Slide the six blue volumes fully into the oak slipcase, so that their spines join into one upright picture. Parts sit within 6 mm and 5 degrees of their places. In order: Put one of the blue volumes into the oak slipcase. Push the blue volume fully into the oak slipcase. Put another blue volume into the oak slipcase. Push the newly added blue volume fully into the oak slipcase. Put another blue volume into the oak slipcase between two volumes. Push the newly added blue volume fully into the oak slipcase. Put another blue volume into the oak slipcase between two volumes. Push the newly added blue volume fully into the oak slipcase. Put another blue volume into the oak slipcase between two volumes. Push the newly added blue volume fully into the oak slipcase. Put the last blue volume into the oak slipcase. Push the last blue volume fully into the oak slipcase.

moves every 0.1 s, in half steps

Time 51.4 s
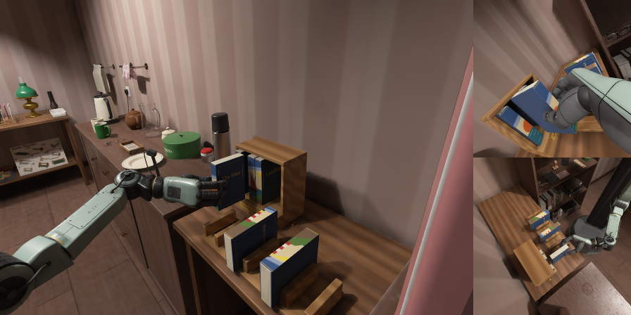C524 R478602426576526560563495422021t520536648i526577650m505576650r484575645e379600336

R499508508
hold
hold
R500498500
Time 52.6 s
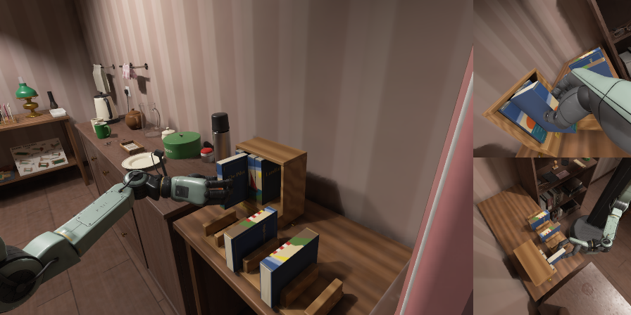C524 R482604430574527562565495425022t520536648i526577650m505576650r484575645e381599340

R507500505
hold
R500498500
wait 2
R507498505
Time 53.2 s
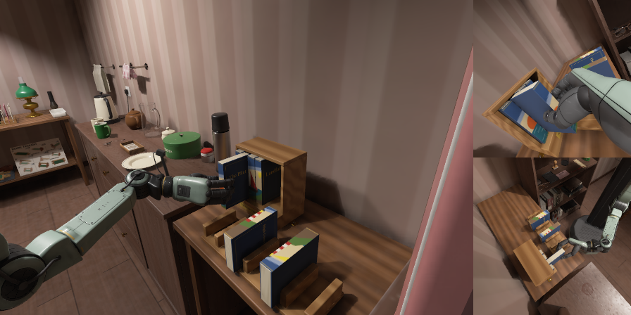C524 R483604431574527562565495425022t520536648i526577650m505576650r484575645e382599341

R514498513
R517500515
R519500516
R521500516
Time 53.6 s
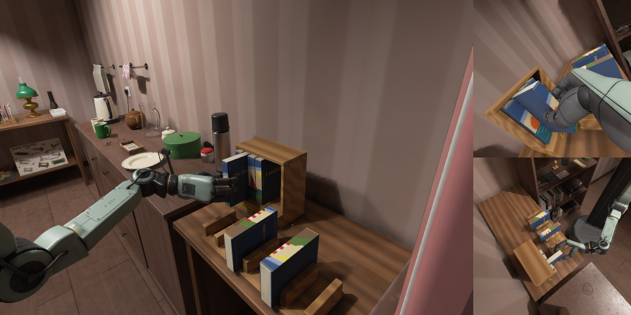C524 R487604434574526562565495425022t520536648i526577650m505576650r484575645e384598344

R523500519
R525500519502500498500
R525500519
R523500519
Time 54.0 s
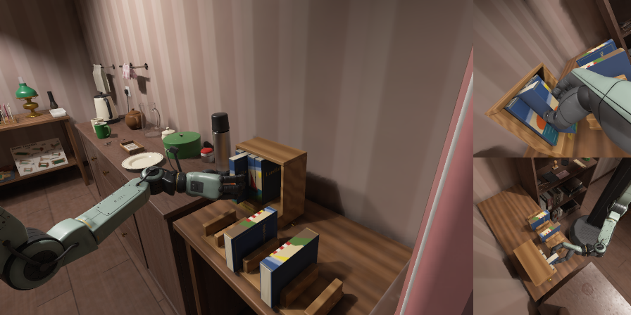C524 R492604438574525562565495425022t520536648i526577650m505576650r484575645e388596350

R519500516
R511500508
hold
hold
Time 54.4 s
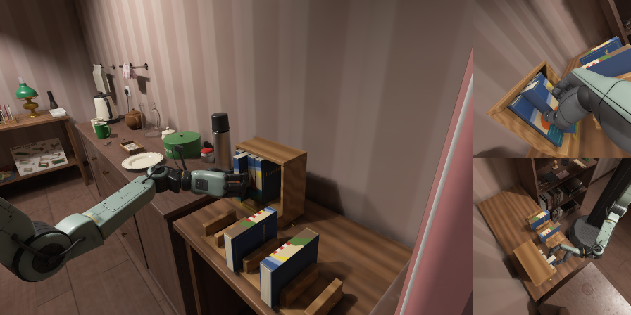C524 R495605441574525562565495424022t520536648i526577650m505576650r484575645e390595352

R500500500t499528490i500483494m500492497r501496499
Rt499510497i500494498m500497499r500499500
Rt500499500i500501500m500501500r500501500
hold
Ri500501500m500501500r500501500
Rt500500499i500501500m500501500r500501500
Rt500498500i500503500m500503500r500503500
Rt500495500i500505500m500505500r500506500
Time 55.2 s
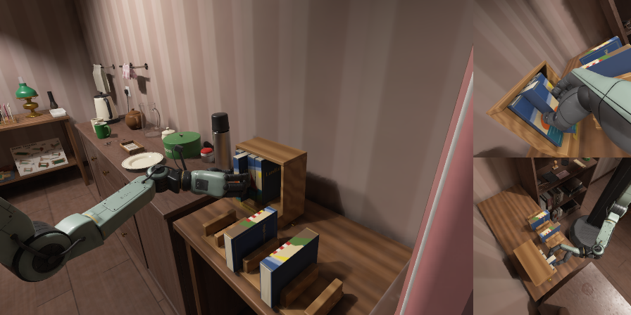C524 R495605441574525562565495424028t520533648i526580650m505579650r484578645e390595352

Ri500503500m500504500r500505500
Rt500498500m500501500
R498500500i501499500
R486500489
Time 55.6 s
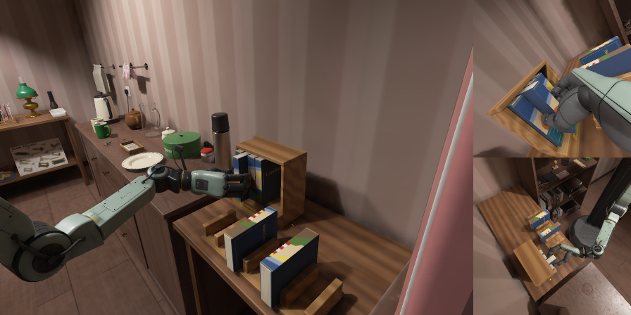C524 R495605440574525562565495424034t520529648i527583650m505582650r484583645e389595352

R473500479
R465500471
R464498475
R464500495
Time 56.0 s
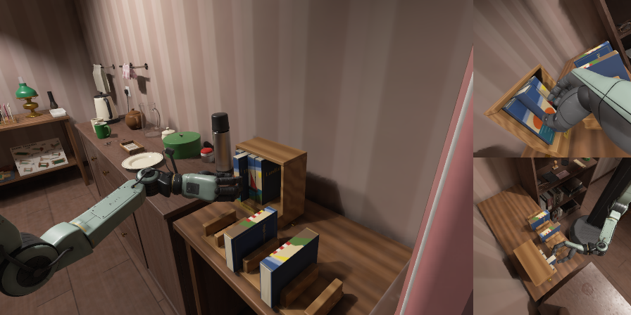C524 R488604435574525563565495425034t520529648i527582650m505582650r484583645e385597346

R470502517
R483502525
R498500524
R512500521
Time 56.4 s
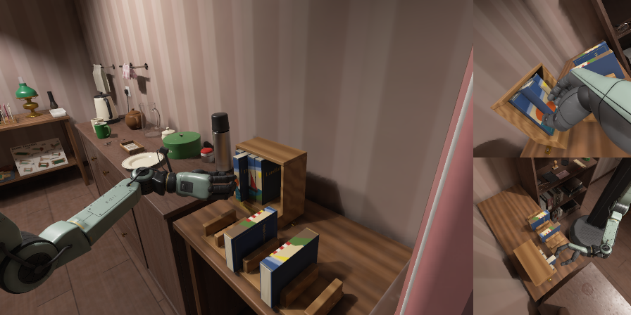C524 R484605439574525562565495424034t520529648i527582650m505582650r484583645e384597348

R523500521500500500500
R525500521
R525500519
R523498519
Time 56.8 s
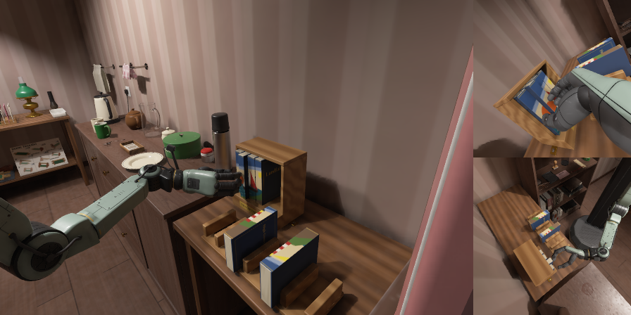C524 R489605444574525562565495424033t520529648i527582650m505582650r484583645e388595353

R519498516
R511500508
R504500503
Ri499501500
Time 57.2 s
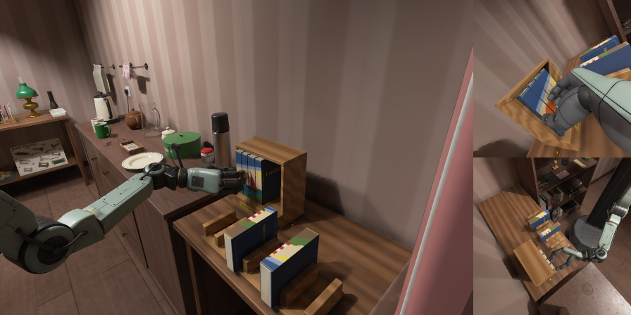C524 R491604446574525562565495424033t520529648i527582650m505582650r484583645e389593356

hold
R502500500t500498500i500503500m500503500r500502500
R499498486495500505500t500496500i500507500m500505500r500505500
R498492467492502509500i500508500
R507484440489502514500i500503500
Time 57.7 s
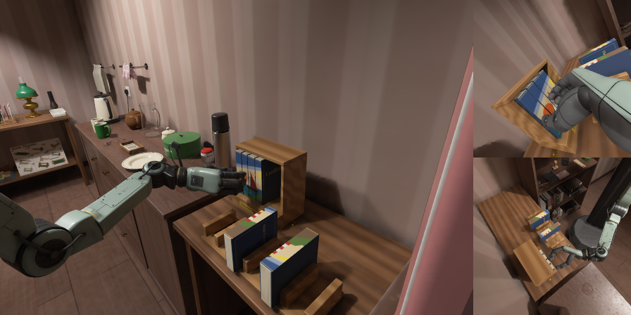C524 R491604442574529561565495424042t520526649i527588650m505586650r484587645e389594354

R521478419486502518500t500499500
R532474406484502519500
R538472403484502519500
R541474400484504519500i500499500
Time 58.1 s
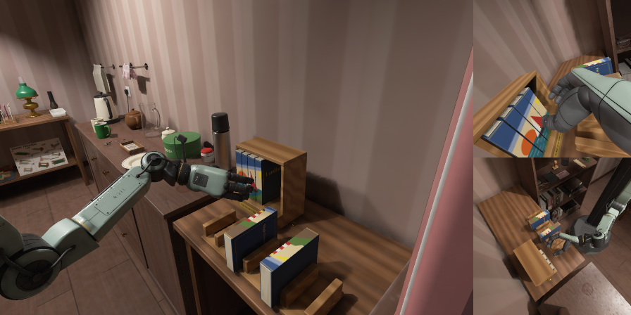C524 R497599422569546556565496424043t520525648i527588650m505587650r484588645e388597344

R541476398484504519500
R541480398484502519500
R541484398484502519500
R541490398484502519500
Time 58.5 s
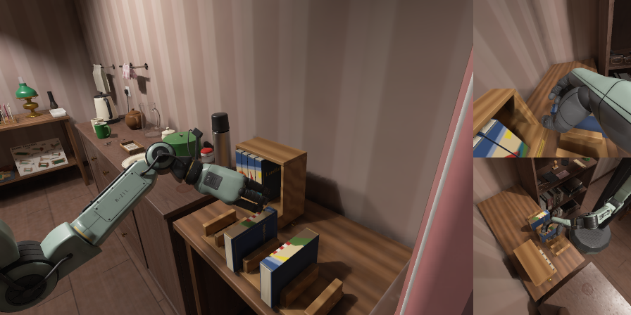C524 R505596402562561549564497423042t520525648i527587650m505587650r484588645e392598339

R543494398484502519500
R543496398486502520500
R541500398486502520500
R538508405486502518500
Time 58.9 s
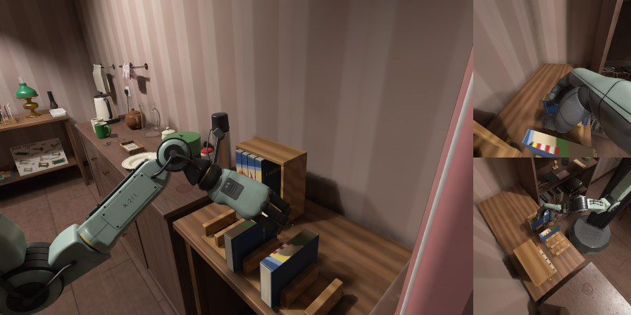C524 R514595379552574542564498423042t520525649i527587650m505587650r484588645e399596336

R532514416489502516500
R524518437492500513500
R516516460495500507500
R508508481
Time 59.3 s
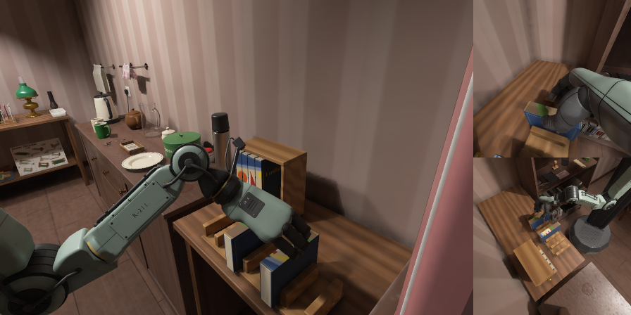C524 R521599362543583536565500424042t520525648i527587650m505587650r484588645e404595334

R501502494
hold
hold
R502512502500502500500
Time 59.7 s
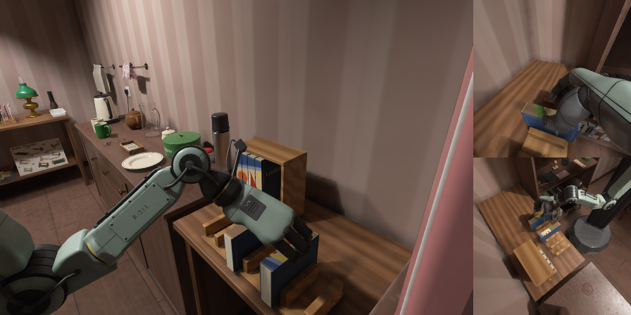C524 R521600361543583536564500424042t520525649i527587650m505587650r484588645e404595334

R502524500
R500530500
R500530500
R500532500
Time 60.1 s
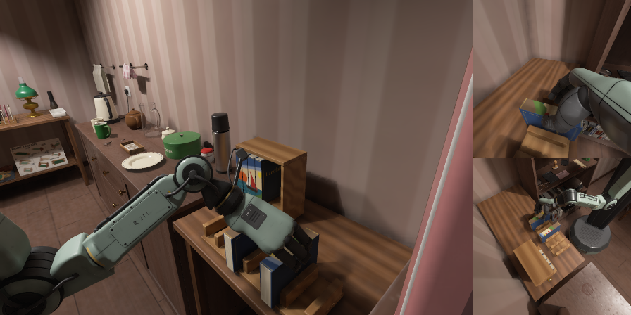C524 R521605361543583536564500423042t520525648i527587650m505587650r484588645e402596333

R500532500
R498532500
R500530500
R500528502
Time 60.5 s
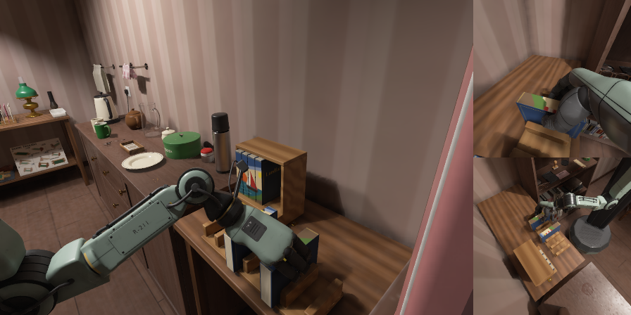C524 R521613361543583536564500423042t520525649i527587650m505587650r484588645e399597332

R500524500
R498514500
hold
hold
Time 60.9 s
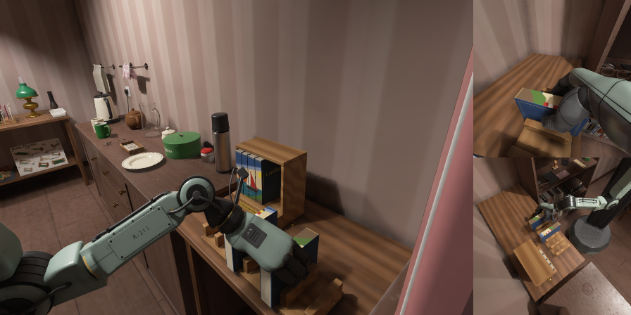C524 R521616361543583536564500423042t520525649i527587650m505587650r484588645e398597332

hold
Rt500501500i500499500m500498500r500498500
Rt500505500i500496500m500495500r500495500
Rm500495500
Ri500496500m500495500r500495500
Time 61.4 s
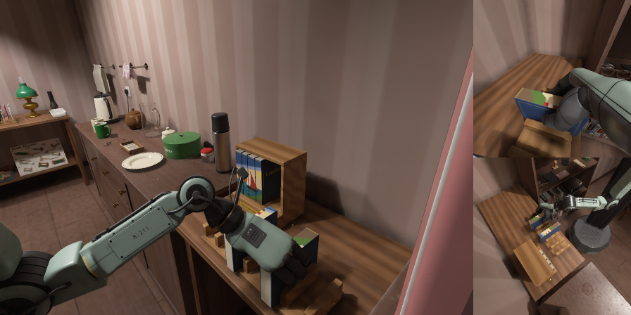C524 R521616361543583536564500423035t520529649i527583650m505583650r484583645e398597332

Rt500504500i500496500m500499500r500495500
Rt500499500i500496500r500495500
Rt500505499i500498500m500497499r500499500
Rt501521495i500491498m500493498r501497499
Rt503535488i500484494m501489496r501495498
Rt504538486i500480493m501488496r501494498
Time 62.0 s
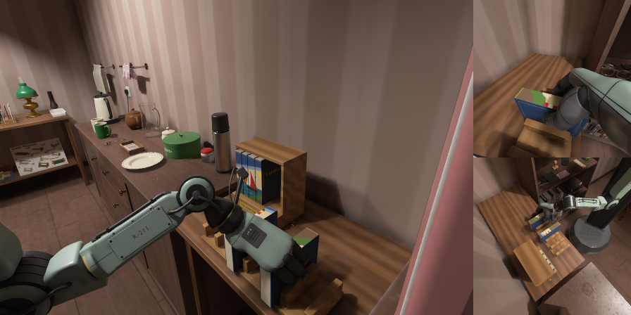C524 R521616361543583536564500423031t520531649i527581650m505581650r484581646e398597332

Rt504538486i500479494m501487496
R500496500i499479494
R500490500
R502476500
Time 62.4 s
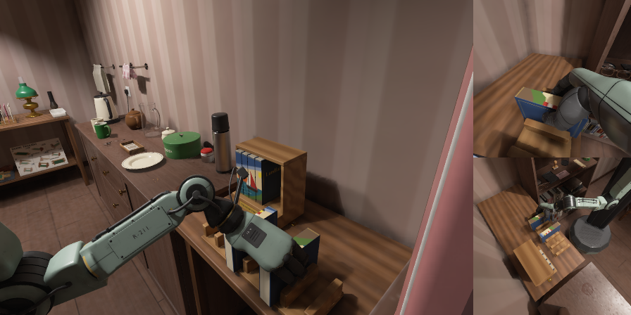C524 R521616361543583535564500423030t521532648i526581650m505580650r484580645e398597332

R500464500
R500456500500498502500
R500452500498494502500
R500448502491482502500
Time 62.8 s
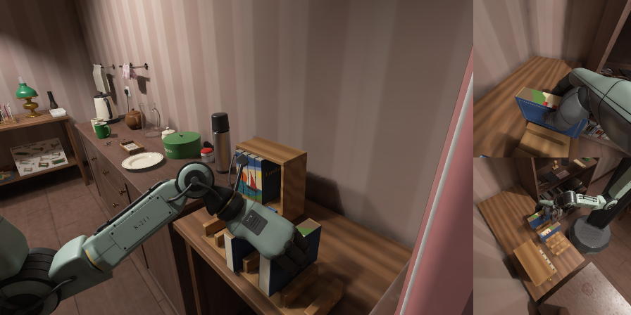C524 R521609362542583536565500424030t521532648i526581650m505580650r484579645e401596333

R499450506485470503500
R500444512481460505500
R497440518479454504500
R494440523477450504500
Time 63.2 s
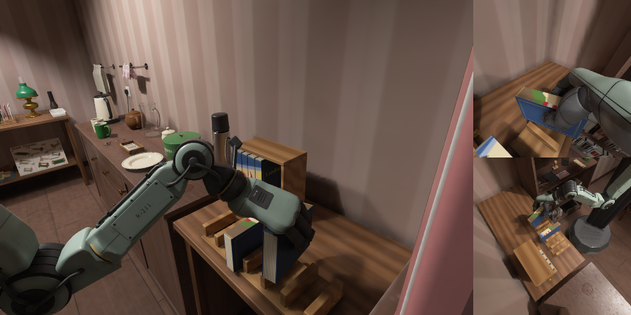C524 R520596364529590534584493446030t521532648i526581650m505580650r484579645e407594333

R493442527477450502500t501537486r500496499
R491446529478450500500
R488450530478450498500
R488454532480450496500
